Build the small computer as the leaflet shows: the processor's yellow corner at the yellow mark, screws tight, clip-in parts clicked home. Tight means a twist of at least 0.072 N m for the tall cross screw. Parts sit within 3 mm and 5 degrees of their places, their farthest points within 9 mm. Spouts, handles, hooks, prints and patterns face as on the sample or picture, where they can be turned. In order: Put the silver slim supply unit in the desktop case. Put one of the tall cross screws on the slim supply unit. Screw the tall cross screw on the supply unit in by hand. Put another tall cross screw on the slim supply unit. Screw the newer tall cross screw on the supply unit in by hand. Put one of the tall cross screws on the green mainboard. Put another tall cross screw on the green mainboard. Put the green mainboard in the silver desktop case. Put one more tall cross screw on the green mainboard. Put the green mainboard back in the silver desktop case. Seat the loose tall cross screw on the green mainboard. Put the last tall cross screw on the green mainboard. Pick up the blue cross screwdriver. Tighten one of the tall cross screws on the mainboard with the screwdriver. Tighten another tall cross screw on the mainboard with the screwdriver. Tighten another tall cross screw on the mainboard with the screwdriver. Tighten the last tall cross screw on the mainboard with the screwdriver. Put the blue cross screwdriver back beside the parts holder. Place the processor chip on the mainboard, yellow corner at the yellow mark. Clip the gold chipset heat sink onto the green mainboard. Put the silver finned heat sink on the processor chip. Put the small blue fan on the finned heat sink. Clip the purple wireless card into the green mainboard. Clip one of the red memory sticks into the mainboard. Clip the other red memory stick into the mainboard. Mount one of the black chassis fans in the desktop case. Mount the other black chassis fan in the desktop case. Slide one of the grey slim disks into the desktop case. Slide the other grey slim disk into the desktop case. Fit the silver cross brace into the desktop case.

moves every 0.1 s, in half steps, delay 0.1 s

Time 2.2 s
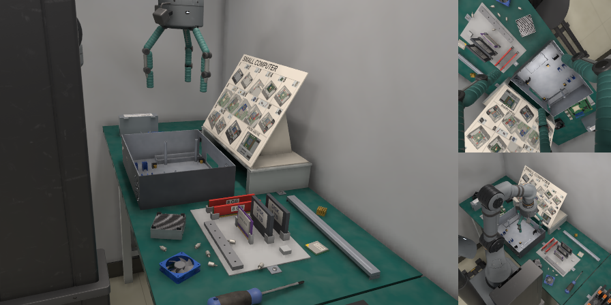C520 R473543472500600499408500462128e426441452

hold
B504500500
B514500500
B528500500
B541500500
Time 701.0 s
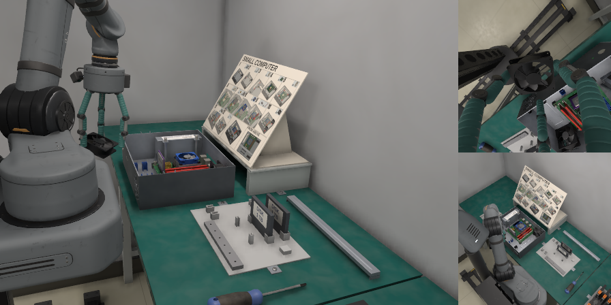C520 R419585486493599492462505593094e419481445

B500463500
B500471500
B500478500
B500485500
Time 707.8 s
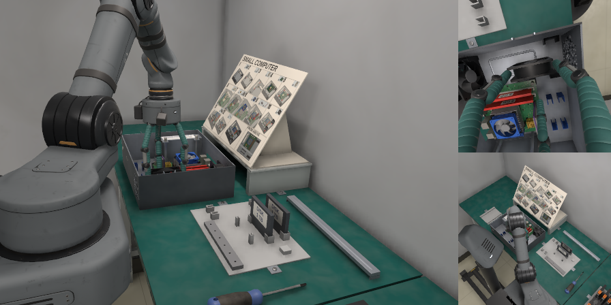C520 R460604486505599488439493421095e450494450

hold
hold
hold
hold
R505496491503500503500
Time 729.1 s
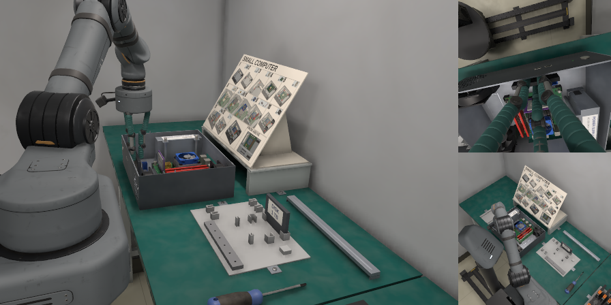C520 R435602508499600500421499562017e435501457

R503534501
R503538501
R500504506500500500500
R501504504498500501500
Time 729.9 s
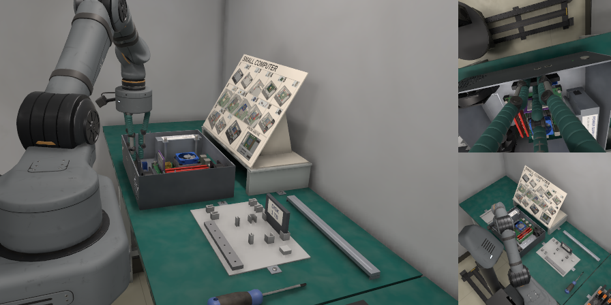C520 R435602508499600500421499561017e435501456

R501500502
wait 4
R500500500500500500500
hold
hold
hold
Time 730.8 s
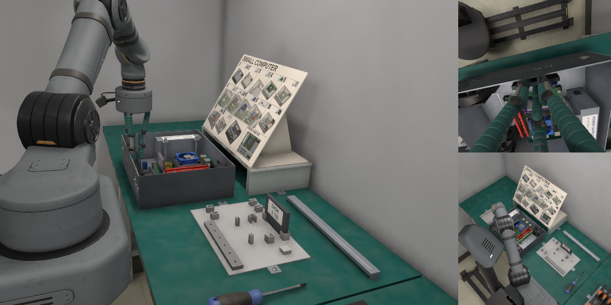C520 R435602508499600500421499561017e435501456

R500500500500500500510
R500500500500500500505
hold
hold
R500498500
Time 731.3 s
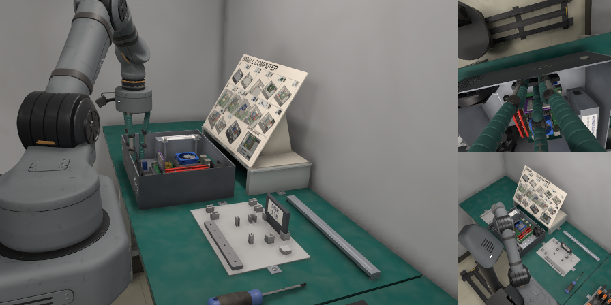C520 R435602508499600500421499561022e435501456

R502492499498500501500
R503486501
R503482501
R501482502
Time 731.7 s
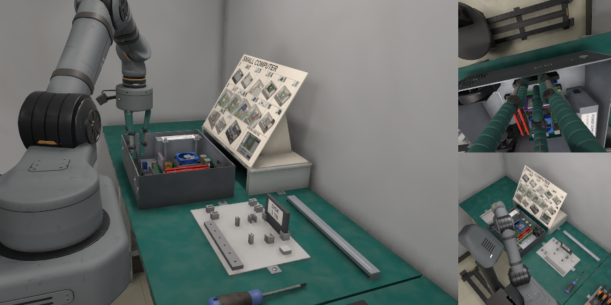C520 R435600508499600499421499561022e435500456

hold
R499498498
hold
hold
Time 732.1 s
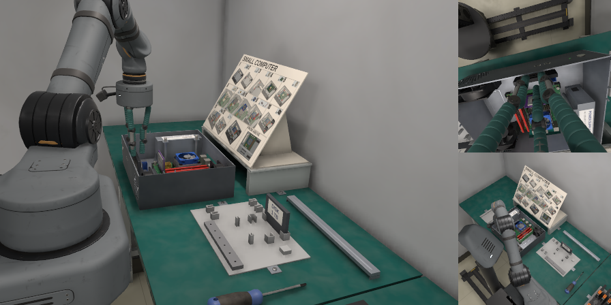C520 R435598508499600500421499561022e435500455

R505484496
R515470490500500500508
R540468475
R565476459
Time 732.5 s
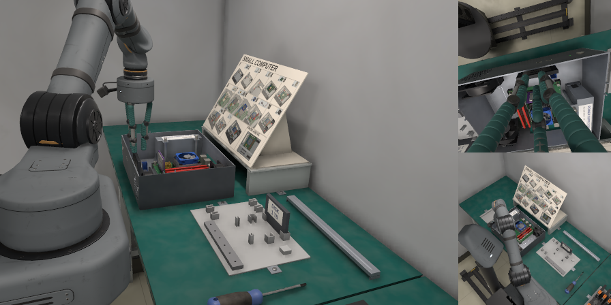C520 R437594507499600500421499561026e436498454

R589484443
R604490432
R610492425
R610490425
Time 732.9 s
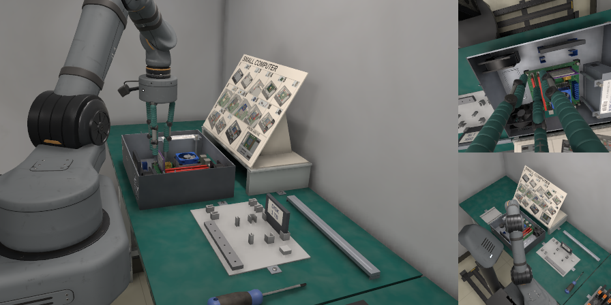C520 R457591494498600500421498561030e445490445

R611490427
R611492427
R611492427499500498500
R610492425
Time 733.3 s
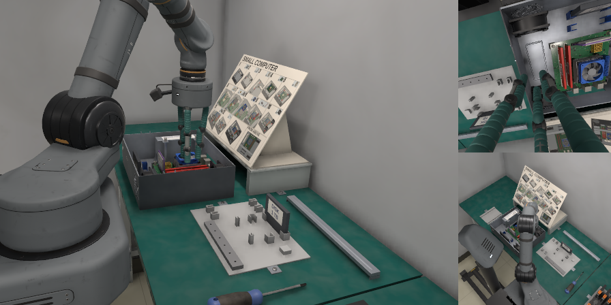C520 R481589479498600500421498561030e458485435

R612490425
R611490427497498499500e554498468
R611492427
R607494429499500498500
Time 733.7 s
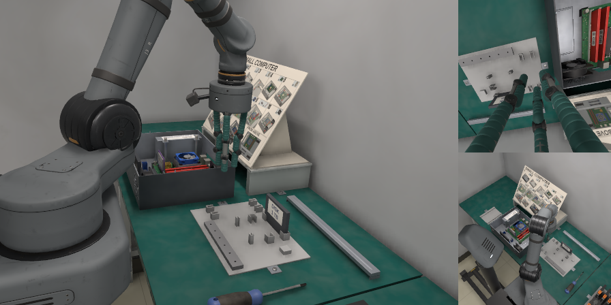C520 R504587463498600500420499561030e470483426

R605500430
R596508433
R576520448
R553530466
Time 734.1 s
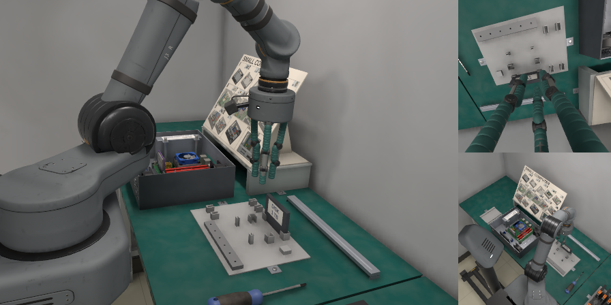C520 R526587449499600500421499561030e484484420

R531536481
R515534490
R505520496499500498500
hold
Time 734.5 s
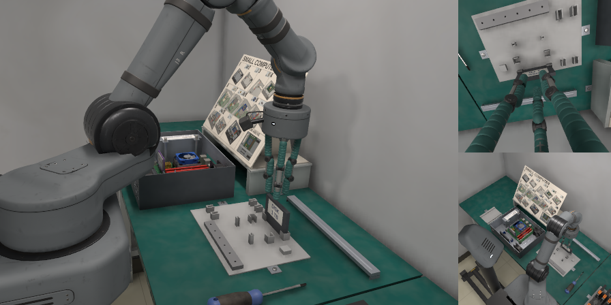C520 R532595445499600500421499561030e492487419

R500500500499500498500
R500500500
R501502502
R501518502
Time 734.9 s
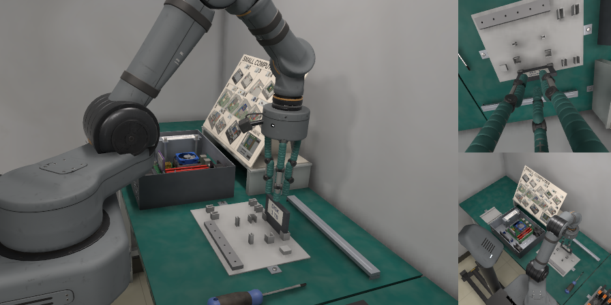C520 R532595445499600500421500561030e492487420

R501534502501500497500
R501536502
R501526502
R502512499
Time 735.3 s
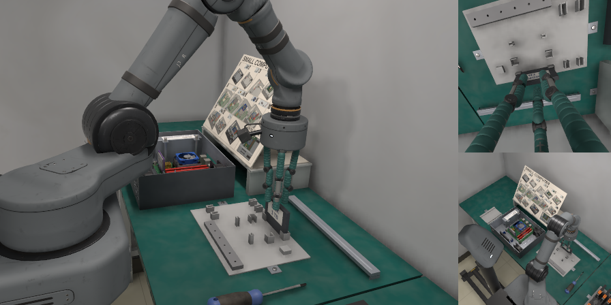C520 R532601445500600500420500561030e494489421

hold
R500500500
R500500500500500500479
hold
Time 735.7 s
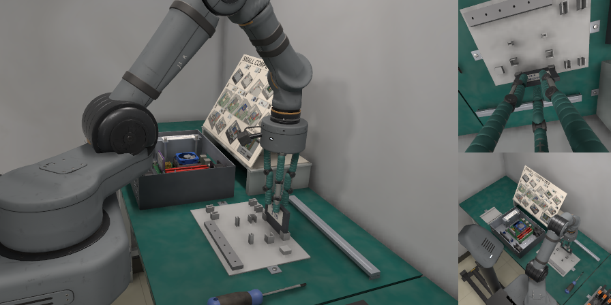C520 R532602445500600500421500561030e495490422

hold
hold
hold
hold
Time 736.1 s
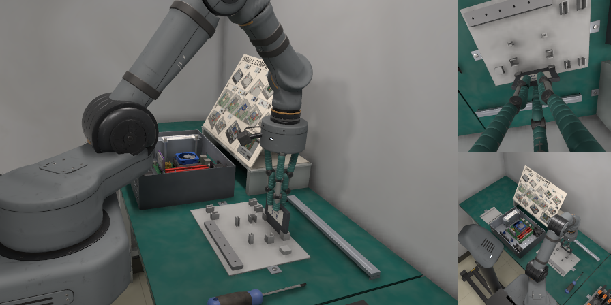C520 R532602445500600500421500561017e495490422

hold
hold
hold
hold
R500480500
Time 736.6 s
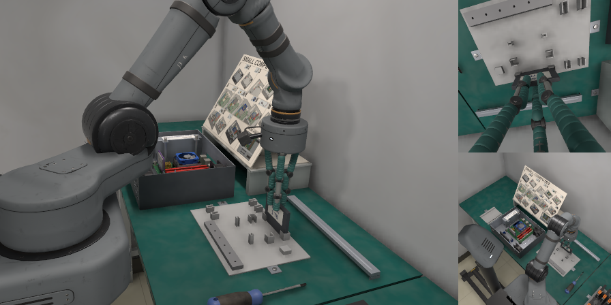C520 R532602445500600500421500561017e495490422

R498460501
R496446501
R493440505
R489438509
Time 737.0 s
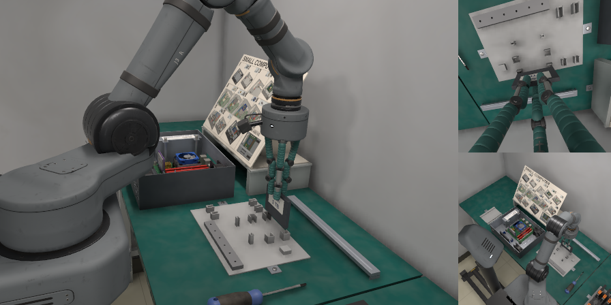C520 R532593445501600500421500561017e492487420

R481440516
R467448524
R457454532
R445462539
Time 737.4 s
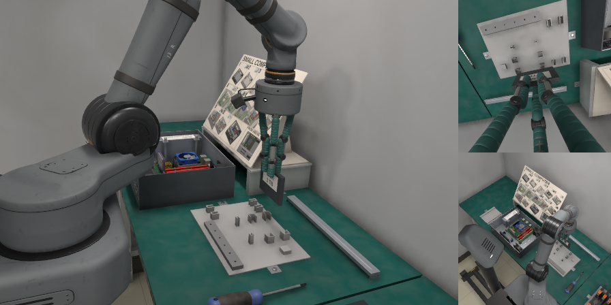C520 R527581449501600500421501561017e485483418

R437468547
R427476555
R419482561e450500525
R410490566501500502500e447502530
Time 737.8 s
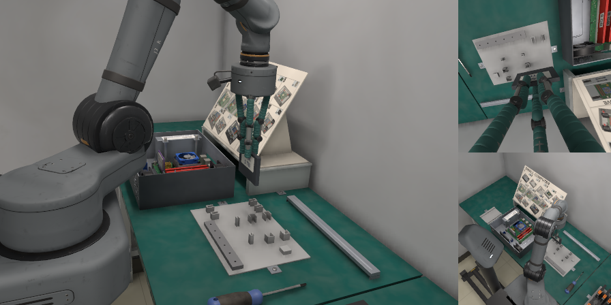C520 R513575460501600500421501561017e475481420

R405496570
R399500575
R394502579
R390504581
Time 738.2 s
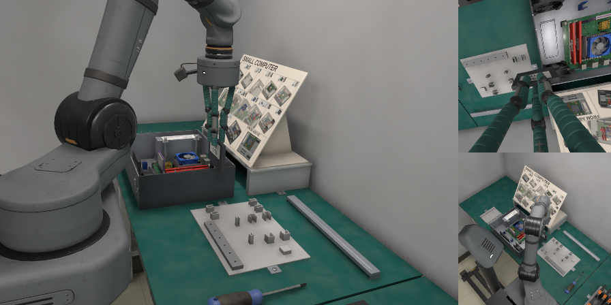C520 R492574475500600500421501561017e464482427

R390506581
R392506580
R394506579501500502500
R399512575
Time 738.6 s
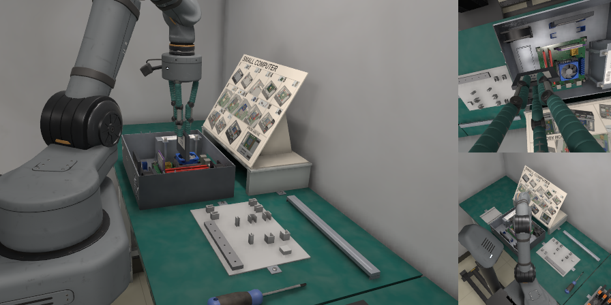C520 R468575492501600499421501561017e453485437

R409518569
R421528560
R432536551
R449544540
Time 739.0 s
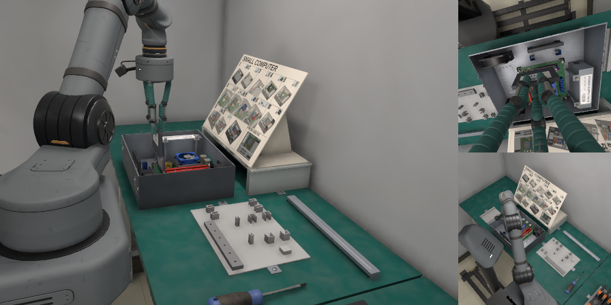C520 R449580506501600499421501561017e444492449

R464550529
R479550517
R490542508
R499524503
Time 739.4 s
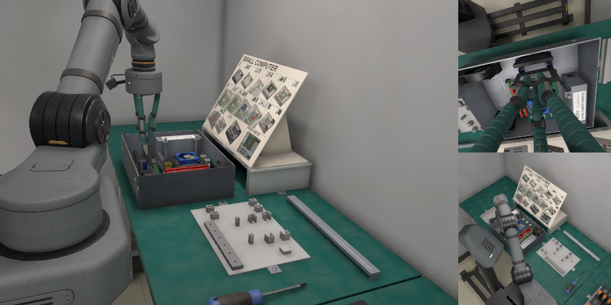C520 R442591511500600499421501561017e440499455

R503508501
hold
hold
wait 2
R499498498
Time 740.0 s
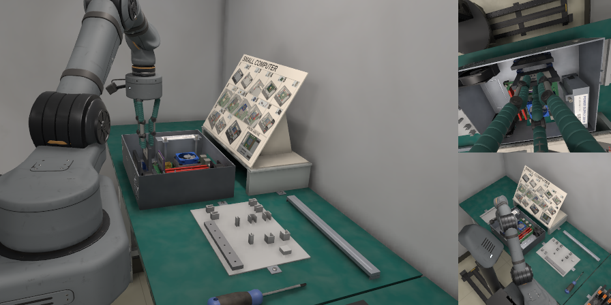C520 R442593511500600500421500561017e440500456

hold
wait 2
R500512500
R499526498502502499500
R499534498
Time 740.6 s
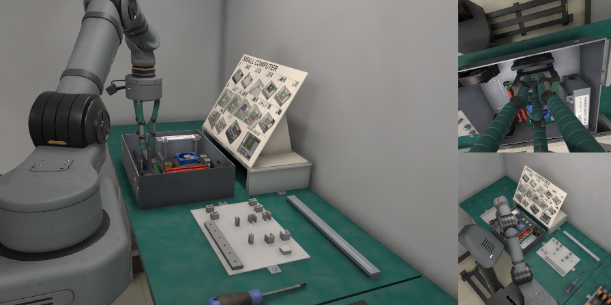C520 R442594511500600500421500561017e440500456

R500532500
R500526500
R500516500
R500508500
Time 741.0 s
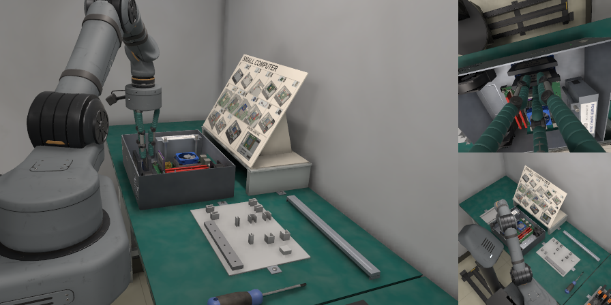C520 R442601511500600501421500562017e439502458

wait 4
R500500500
hold
hold
hold
R500502500
hold
hold
R500504500
R500508500
R500512500e493508503
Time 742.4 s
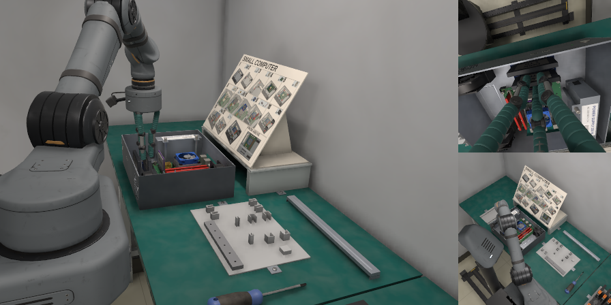C520 R442602511500600501421500562017e439502458

R500516500
R500520500
R500522500
R500528500
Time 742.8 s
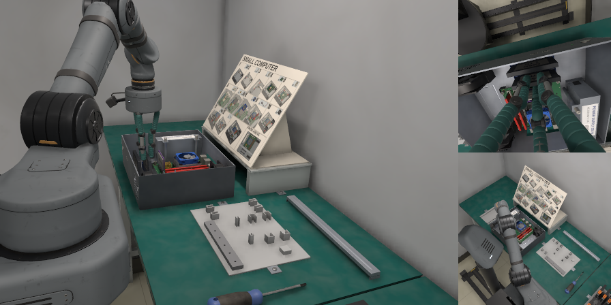C520 R442602511501600501421500562017e438503458

R500532500
R502536499
R502540499
R500504506498500501500
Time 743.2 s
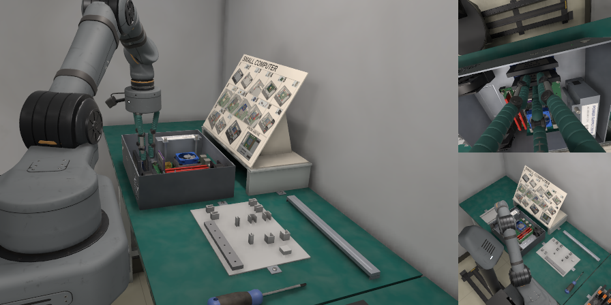C520 R442602511501600502421500562016e438503458

hold
hold
hold
hold
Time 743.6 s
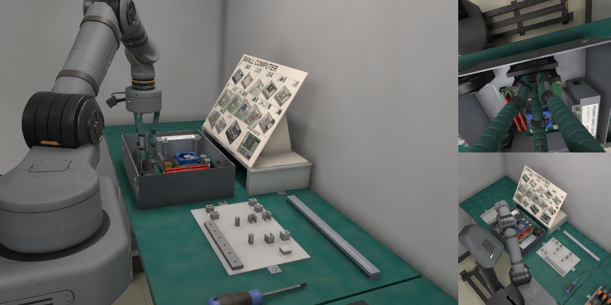C520 R442602511500600501421500562016e438503458

hold
R501502502500500500500
hold
hold
hold
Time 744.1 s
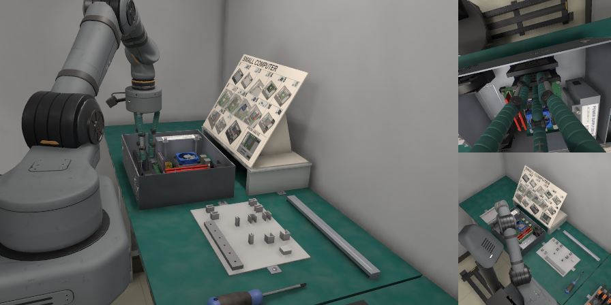C520 R442602511500600501421500562016e439502458

R500500500
hold
hold
hold
R500500500500500500510
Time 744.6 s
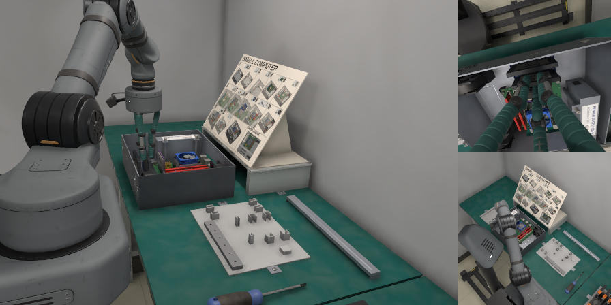C520 R442602511500600501421500562016e438502458

hold
hold
hold
hold
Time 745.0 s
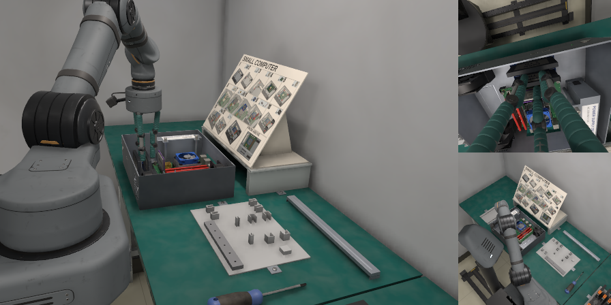C520 R442602511500600501421500562027e438502458

R501496502
R500490504
R500484504
R501482502501500497500
R500486500
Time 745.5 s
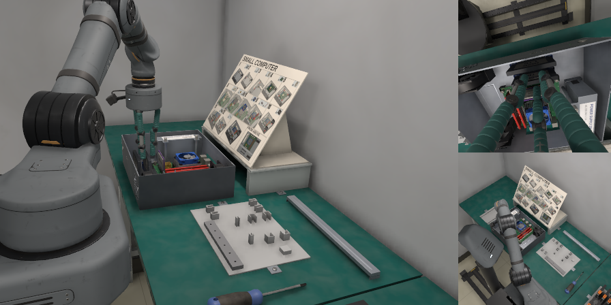C520 R442600512500600501421500562027e439502458

R499494498500500500500
R500498500
hold
hold
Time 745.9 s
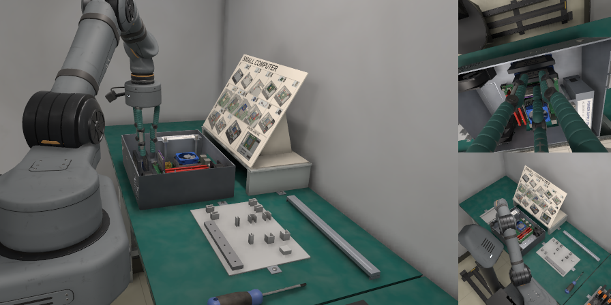C520 R442598512501600502421500562027e438501457

R504492499
R510476494
R530470484
R556474469
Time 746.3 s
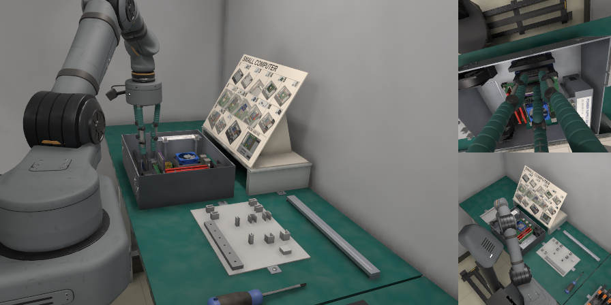C520 R443596511501600502421500562027e439500456

R583484454
R602490442498502501500
R612494436
R616494434
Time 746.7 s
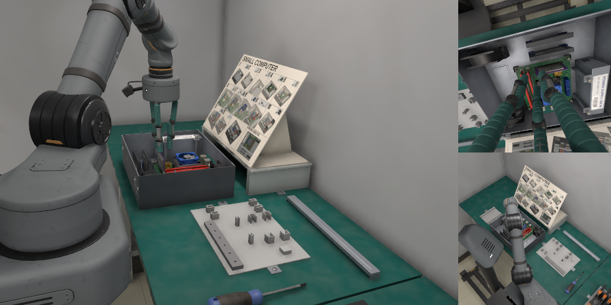C520 R459592502501600502421500562027e448493449

R616494434
R614494435498500501523
R613496433
R613496433
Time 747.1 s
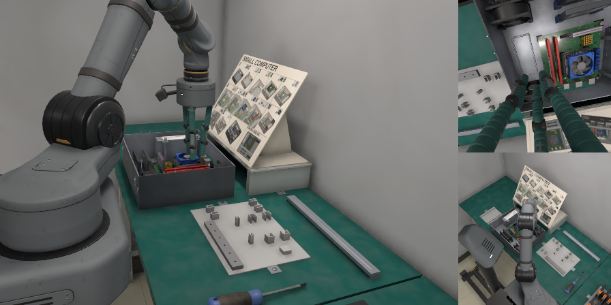C520 R483590488500600501422499562027e462489441

R614494435499502498500
R614494435
R614496435
R616496434e567510473
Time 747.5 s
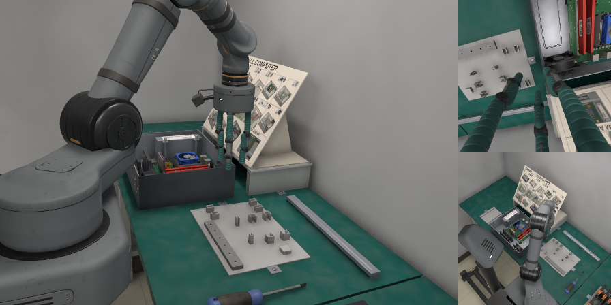C520 R508589475500600501422499563050e476487433

R612498436
R605500439498502501500
R599504441
R594510445
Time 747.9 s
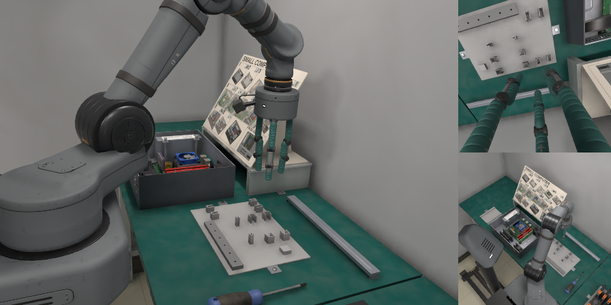C520 R531589461499600501422499563050e491490427

R586518450
R579526455
R569534462
R558538468
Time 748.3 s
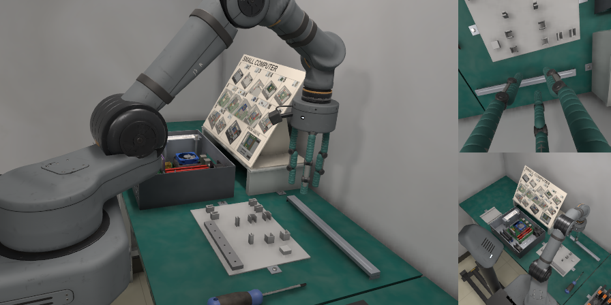C520 R550592450499600500423499563050e506495422

R544546476
R533554480
R521554487499502498500
R512548493
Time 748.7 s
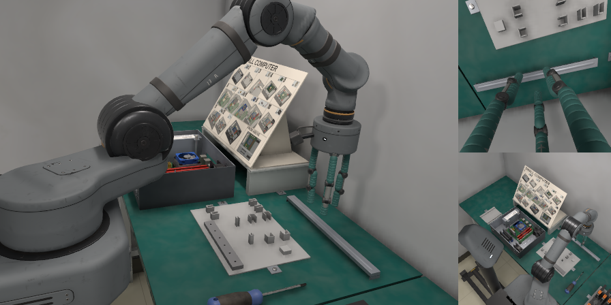C520 R560602445499600500422499563050e515502420

R504532499
R499514498
hold
hold
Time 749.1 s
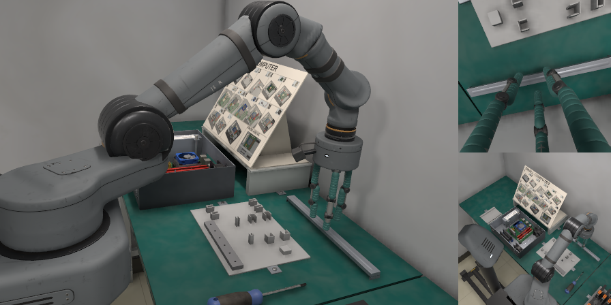C520 R562609444499600500423500564050e518505421

R501502502
R501518504499498498500
R500534506497496499500
R500536504
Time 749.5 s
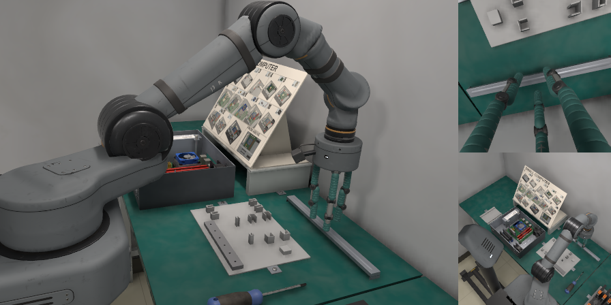C520 R562611444500600500423500563050e518506421

R499526503
R500512500
hold
R500500500
